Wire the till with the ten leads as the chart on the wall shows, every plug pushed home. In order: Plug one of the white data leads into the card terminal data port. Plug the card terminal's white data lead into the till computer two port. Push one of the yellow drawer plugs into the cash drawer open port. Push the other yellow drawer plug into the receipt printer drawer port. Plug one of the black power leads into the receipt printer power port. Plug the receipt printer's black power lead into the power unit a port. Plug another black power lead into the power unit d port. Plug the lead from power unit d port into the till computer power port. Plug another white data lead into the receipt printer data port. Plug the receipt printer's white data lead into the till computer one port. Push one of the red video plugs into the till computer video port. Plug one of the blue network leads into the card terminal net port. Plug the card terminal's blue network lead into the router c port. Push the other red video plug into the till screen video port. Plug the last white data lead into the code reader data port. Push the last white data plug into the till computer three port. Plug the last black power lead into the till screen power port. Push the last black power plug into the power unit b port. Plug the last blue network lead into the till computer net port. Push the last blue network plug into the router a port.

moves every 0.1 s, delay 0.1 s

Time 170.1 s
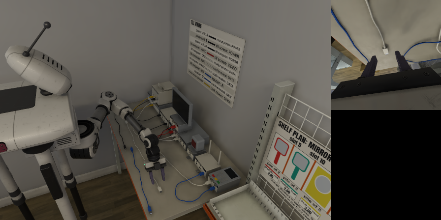C534 R494750452516591461592500538052e420667532

R502518492
R502517493500499500500
R502514494e510506499
R502511495
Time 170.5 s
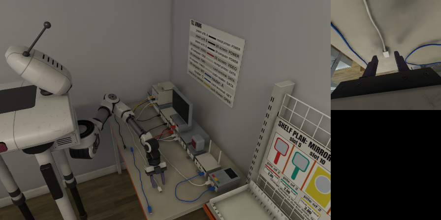C534 R495757449516591461592500539032e425671531

R502508496
R501506498
hold
hold
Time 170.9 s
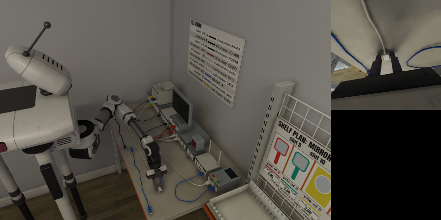C534 R495760448516591461592500539026e426672531

hold
R500500499500500500474
hold
hold
hold
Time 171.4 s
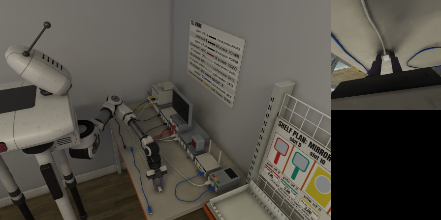C534 R495760448516591461592500539016e427672531

hold
hold
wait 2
R503489503500497500500
R505478507500493500500
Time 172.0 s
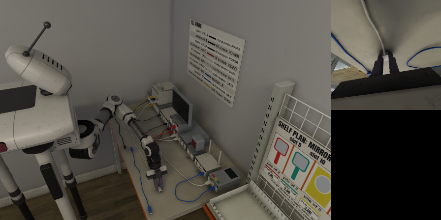C534 R496759448517591461592500540016e426672531

R508473512500488500500
R510477517500484500500e486483501
R512482522500481500500e485484501
R512488526500480500500
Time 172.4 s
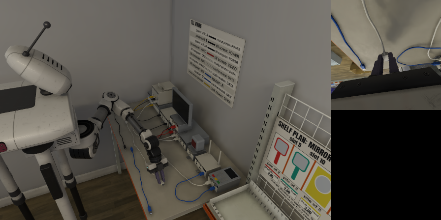C534 R500749454524591465581500558016e421665531

R512494528500480500500
R512498530500480500500
R512500531500480500500
R512501531500480500500e491499500
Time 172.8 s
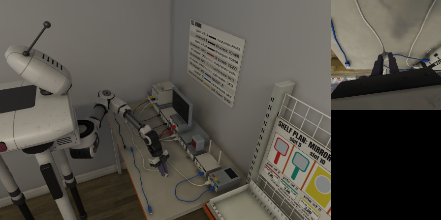C534 R505748466533591473562501578016e415664532

R512501530500480500500e493499500
R512501530500480500500e495500500
R511501531500480499500e494501500
R510502531500480499500
